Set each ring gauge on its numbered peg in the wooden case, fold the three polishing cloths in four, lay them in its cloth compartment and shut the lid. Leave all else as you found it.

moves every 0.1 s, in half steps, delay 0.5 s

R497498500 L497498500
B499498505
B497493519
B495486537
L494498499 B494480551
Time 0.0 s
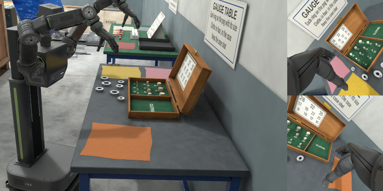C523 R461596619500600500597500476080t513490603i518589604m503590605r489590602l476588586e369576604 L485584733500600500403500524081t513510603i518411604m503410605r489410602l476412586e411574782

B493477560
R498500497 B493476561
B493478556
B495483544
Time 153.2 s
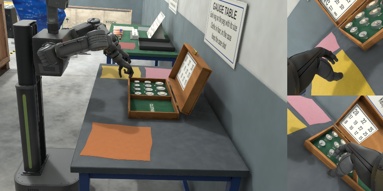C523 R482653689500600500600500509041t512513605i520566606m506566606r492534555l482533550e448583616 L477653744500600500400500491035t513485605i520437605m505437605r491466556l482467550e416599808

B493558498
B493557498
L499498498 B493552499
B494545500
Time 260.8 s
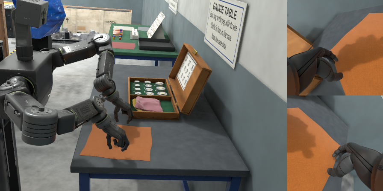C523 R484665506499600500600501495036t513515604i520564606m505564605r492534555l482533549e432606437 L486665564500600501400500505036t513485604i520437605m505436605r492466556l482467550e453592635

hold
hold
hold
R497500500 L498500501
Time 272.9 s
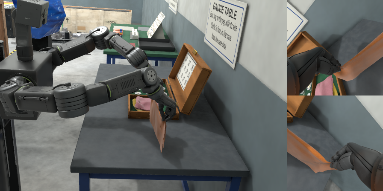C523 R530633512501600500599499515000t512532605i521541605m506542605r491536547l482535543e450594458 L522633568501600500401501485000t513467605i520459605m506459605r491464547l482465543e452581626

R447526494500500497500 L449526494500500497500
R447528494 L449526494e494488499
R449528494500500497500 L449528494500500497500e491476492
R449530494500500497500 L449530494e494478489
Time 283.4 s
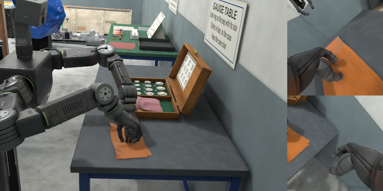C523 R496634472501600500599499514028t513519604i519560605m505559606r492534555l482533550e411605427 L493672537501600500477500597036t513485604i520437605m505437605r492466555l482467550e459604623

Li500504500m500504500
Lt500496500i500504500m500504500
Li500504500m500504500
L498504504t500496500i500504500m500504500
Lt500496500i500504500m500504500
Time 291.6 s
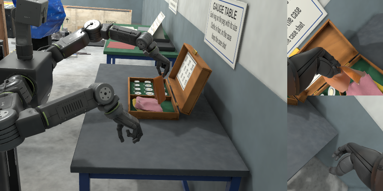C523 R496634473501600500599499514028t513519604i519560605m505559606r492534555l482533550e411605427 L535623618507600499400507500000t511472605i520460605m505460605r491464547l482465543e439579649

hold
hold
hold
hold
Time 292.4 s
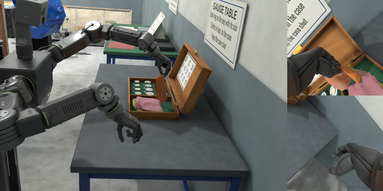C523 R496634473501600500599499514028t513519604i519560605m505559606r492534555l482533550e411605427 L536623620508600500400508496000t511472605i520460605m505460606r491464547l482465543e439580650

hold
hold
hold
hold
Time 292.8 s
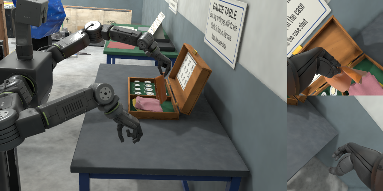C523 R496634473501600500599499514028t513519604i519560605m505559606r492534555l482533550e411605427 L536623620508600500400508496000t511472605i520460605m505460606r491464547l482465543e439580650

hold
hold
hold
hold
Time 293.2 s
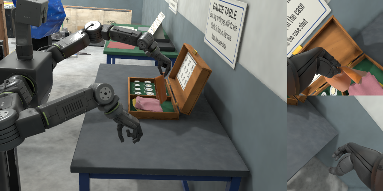C523 R496634473501600500599499514028t513519604i519560605m505559606r492534555l482533550e411605427 L536623620508600500400508496000t511472605i520460605m505460606r491464547l482465543e439580650

hold
hold
hold
hold
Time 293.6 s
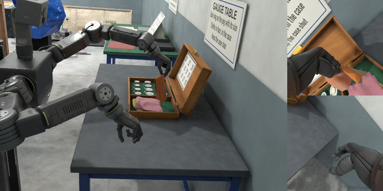C523 R496634473501600500599499514028t513519604i519560605m505559606r492534555l482533550e411605427 L536623620508600500400508496000t511472605i520460605m505460606r491464547l482465543e439580650

L491500502500498500500
L483500501498494501500
L470498501500488503500
L458498498498484504500
L449498497498482504500
L445498495499480506500e482500519
L443498496499480506500e482500519
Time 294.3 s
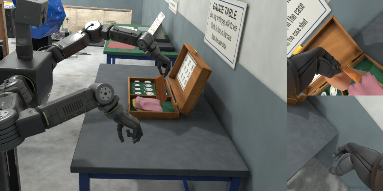C523 R496634473501600500599499514028t513519604i519560605m505559606r492534555l482533550e411605427 L535623620508600500400508495000t511472605i520460605m505460606r491464547l482465543e439580650

L445498498499480506500e481496515
L445498498498480507500e480488511
L445500498498480507500
L445502498499482506500
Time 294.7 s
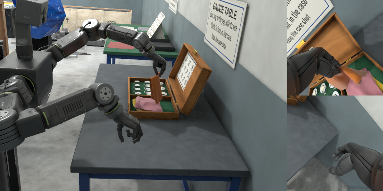C523 R496634473501600500599499514028t513519604i519560605m505559606r492534555l482533550e411605427 L528623620506600500401506486000t511472605i520460605m505460606r491464547l482465543e436578652

L448510498499484506500
L456522499
L469532499501494504500
L496534501501498504500
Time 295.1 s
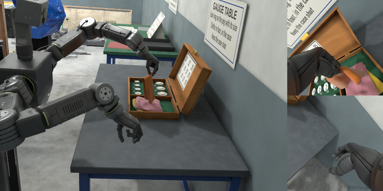C523 R496634473500600500599500514028t513519604i519560605m505559606r492534555l482533550e411605427 L519623619503600500404503474000t511472605i520460605m505460606r491464547l482465543e432577656

L522530503499500506500
L540524502497500505500
L547524501497500505500e536508471
L547524501498500504500
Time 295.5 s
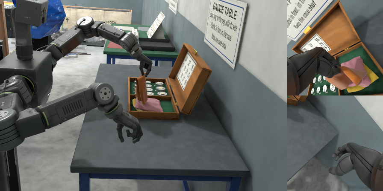C523 R496634473501600500599499514028t513519604i519560605m505559606r492534555l482533550e411605427 L510625619501600500406501466000t511472605i520460605m505460606r491464547l482465543e428576658

L545526502498500504500
L544528504498500504500i495514493
L544528504498500504500
L542532505498500504500
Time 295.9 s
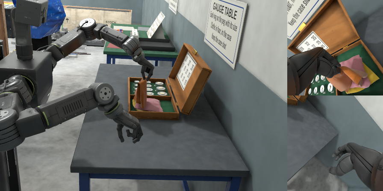C523 R496634473501600500599499514028t513519604i519560605m505559606r492534555l482533550e411605427 L514631619497600499406497465000t511472605i520460605m505460606r491464547l482465543e431578657

L541534503498500504500t505467485
L538536503
L535538503498500504500
L532540502498500504500m497516490
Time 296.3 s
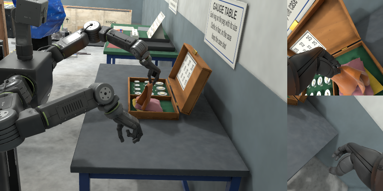C523 R496634473501600500599499514028t513519604i519560605m505559606r492534555l482533550e411605427 L523636619494600498406493465000t511472605i520460605m505460606r491464547l482465543e437580652

L530542502498500504500
L528544503498500504500
L527546502498500504500t505466484i494514493m497516490
L524548501e526532469
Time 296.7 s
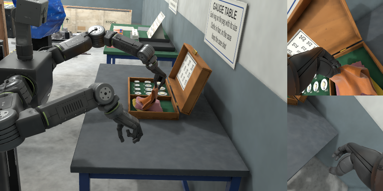C523 R496634473501600500599499514028t513519604i519560605m505559606r492534555l482533550e411605427 L530642619491600497407490465000t511472605i521460605m505460606r491464547l482465543e444585647

L520548502500500503500
L518548504500500503500
L515546503498500504500
L511536501
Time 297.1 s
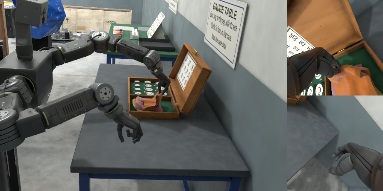C523 R496634473501600500599499514028t513519604i519560605m505559606r492534555l482533550e411605427 L536651620487599495407486466000t511472605i521460605m506460606r491464547l482465543e450592642

L508524501
L503512500
hold
hold
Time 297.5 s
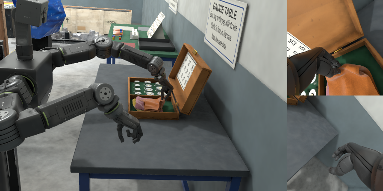C523 R496634472501600500599499514028t513519604i519560605m505559606r492534555l482533550e411605427 L540658620484599495408484466000t511472605i521460605m506460606r491464547l482465543e453597638

hold
L497500502t505470486i495512494m498513491r500500501l500500501
L497502502t503483494i498501499m499501496r501502502l501501503
L497504502t502500499i501487502m500486500r500501505l501502506
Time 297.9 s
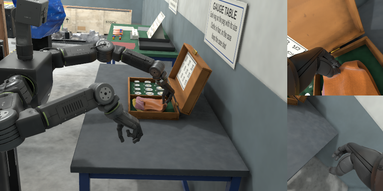C523 R496634473501600500599499514028t513519604i519560605m505559606r492534555l482533550e411605427 L542663620484598494408483466000t511472605i521460605m506460606r491464547l482465543e455601635

L496506501t502507500i500485501m500485500r500501507l500501504
Lt502510500i500484499m500485500
L497504500i499491499m500492500r500501504l500500501
Lt500503500i499497499m500497500r500500502l500500501
L498500501r500500501l500500501
Li500501500m500501500l500500501
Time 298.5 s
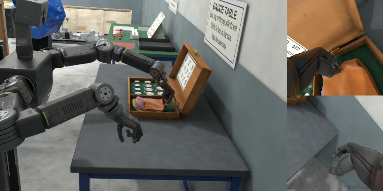C523 R496634472501600500599499514028t513519604i519560605m505559606r492534555l482533550e411605427 L542663620484598494408483466002t511470604i520456606m505455605r492466549l482466546e455601635

hold
hold
hold
Ll501500501
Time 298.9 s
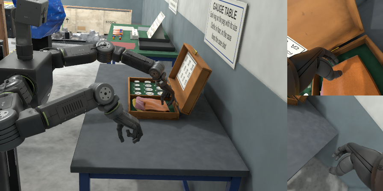C523 R496634472501600500599499514028t513519604i519560605m505559606r492534555l482533550e411605427 L542664620484598494408483466025t513479604i520442605m505442606r492466556l482467549e455602635

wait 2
L496490501
L496480501l500501500
L493460501
L490446503
L485434507
L477434513e484462518
L471438521501510494500e469456538
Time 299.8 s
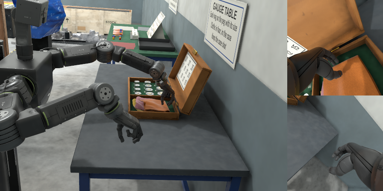C523 R496634473501600500599499514028t513519604i519560605m505559606r492534555l482533550e411605427 L542663620484599494408483466024t513479604i520442605m505442605r492466556l482467550e455602635

L464444526501518489500
L458448531503524488500
L456450532501524489500
L456450535501524489500
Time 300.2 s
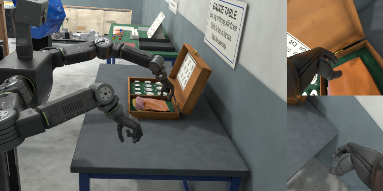C523 R496634472501600500599499514028t513519604i519560605m505559606r492534555l482533550e411605427 L540654620484599494408483466024t513479604i520442605m505442605r492466556l482468550e453597637

L456450535501522489500
L456450535501522489500
L456454532501520489500
L465464527501516492500
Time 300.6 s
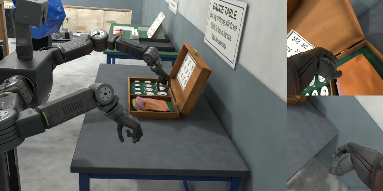C523 R496634473501600500599499514028t513519604i519560605m505559606r492534555l482533550e411605427 L534645625490599497404489475024t513479604i520442605m505442605r492466556l482468550e447590646

L476474519501512494500
L487484510
hold
hold
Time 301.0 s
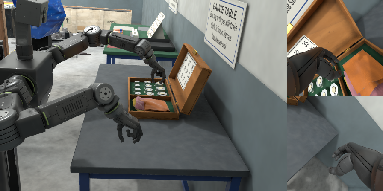C523 R496634473501600500599499514028t513519604i519560605m505559606r492534555l482533550e411605427 L527636631497600499401497489024t513479604i520442605m505442605r492466556l482468550e437587657

hold
hold
R497494500 L497496500e502492496
R497486500e503486500 L497488500e502484496
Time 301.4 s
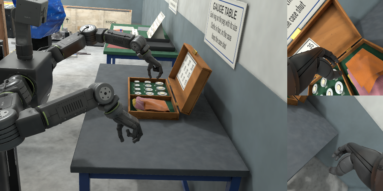C523 R496634473501600500599499514028t513519604i519560605m505559606r492534555l482533550e411605427 L524632634500600500400500495024t513479604i520442605m505442605r492466556l482468550e430587663

R498476501e504476502 L497476500e503474498
R498466501e504464502 L497464500e503466498
R497456502e504456502 L497456502e503458498
R497446500e504452502 L498446501e503454498
R497438500e504448502 L498438501e503448498
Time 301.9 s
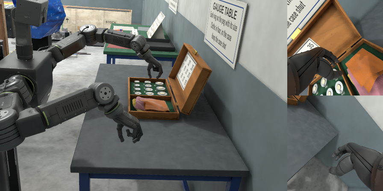C523 R496634473501600500599499514028t513519604i519560605m505559606r492534555l482533550e411605427 L524632634500600500400500495024t513479604i520442605m505442605r492466556l482468550e430587663

R497440500e504446502 L497438500e503446498
R498440501e504444502 L497440500e503446498
R498446501e504446502 L497446500e503448498
R498446501e504448502 L497446500e503448498
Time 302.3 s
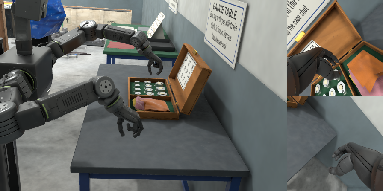C523 R496627473501600500599499514028t513519604i519560605m505559606r492534555l482533550e411600427 L523625634500600500400500495024t513479604i520442605m505442605r492466556l482468550e430581662

R496446501e503448500 L498448501e503448498
R496446501e503446500 L498446501e502448499
R497448500e503446500 L496448501e502448499
R497446500e504446502 L496446501e502448499
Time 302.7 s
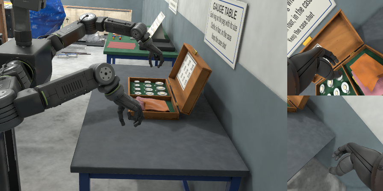C523 R496617473501600500599499514028t513519604i519560605m505559606r492534555l482533550e411590427 L523615634500600500400500495024t513479604i520442605m505442605r492466556l482468550e430572662

R497448500e504448502 L497448500e503450498
R498450501e504448502 L498450501e503452498
R498452501e504450502 L498452501e503452498
R498448501e504450502 L497448500e503452498
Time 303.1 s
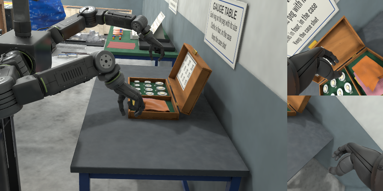C523 R496608473501600500599499514028t513519604i519560605m505559606r492534555l482533550e411581427 L524605634500600500400500495024t513479604i520442605m505442605r492466556l482468550e430562662

R496448501e504452502 L497448500e503452498
R496450501e503452500 L497450500e503452498
R497454500e503450500 L496454501e503452498
R497454500e504452502 L496454501e503454498
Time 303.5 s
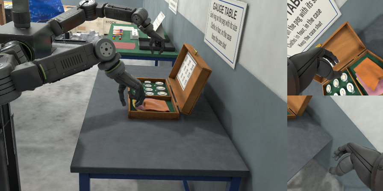C523 R496599473501600500599500514028t513519604i519560605m505559606r492534555l482533550e411572427 L524596634500600500400500495024t513479604i520442605m505442605r492466556l482468550e430553662

R498454501e504454502 L498456501e503456498
R498452501e504454502 L498454501e504456499
R498448501e504450502 L497450500e504452499
R497446500e503446500 L496446501e502448499
